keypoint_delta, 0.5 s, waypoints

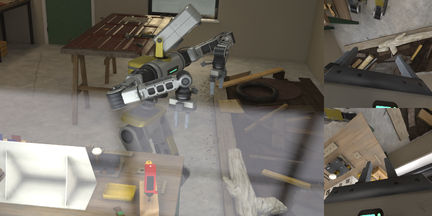R 111 754 1587, 0 100 0, 90 0 -43, 36. L 323 763 2066, 0 100 0, 50 0 86, 110. Base. Camera 1027, 1 39 92, 100 -3 0

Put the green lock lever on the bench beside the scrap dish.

R380548441539499531461499470 L500500500499501499499500499 B499500500
